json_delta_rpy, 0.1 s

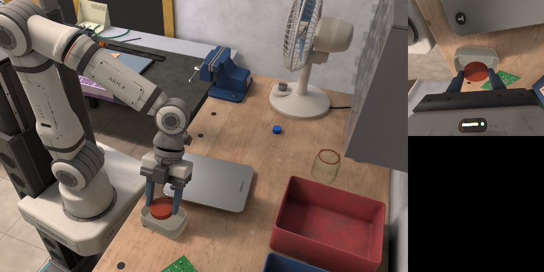R 365 -20 68, 6 -39 -92, 98 18 -1, 57. Camera 723 -438 769, -38 65 -66, 86 51 0

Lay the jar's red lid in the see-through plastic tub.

{"arm": {"position": {"x": -0.3, "y": 0.2, "z": -11.1}, "rotation": {"roll": 0.3, "pitch": -0.1, "yaw": 0.0}, "grip": 0.48}}
